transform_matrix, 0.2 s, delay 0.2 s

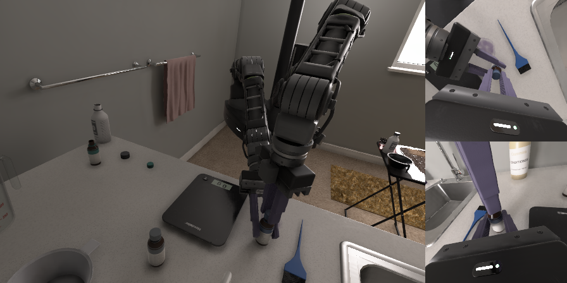R 364 591 38, 32 84 -44, 93 -36 0, 32. L 361 586 94, 1 0 -100, 2 100 0, 21. Camera 629 865 456, -33 -81 -48, -94 34 8
right matrix: 0.159 0.934 0.320 0.364 0.413 -0.357 0.838 0.591 0.897 -0.001 -0.443 0.038; gripper: 0.032
left matrix: -1.000 0.019 0.005 0.361 0.019 1.000 -0.003 0.586 -0.005 -0.003 -1.000 0.094; gripper: 0.021

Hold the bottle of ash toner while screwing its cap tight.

right matrix: 0.159 0.934 0.319 0.364 0.414 -0.357 0.837 0.591 0.896 -0.001 -0.444 0.038; gripper: 0.000
left matrix: -0.752 0.660 0.003 0.362 0.660 0.752 -0.006 0.586 -0.006 -0.003 -1.000 0.092; gripper: 0.000
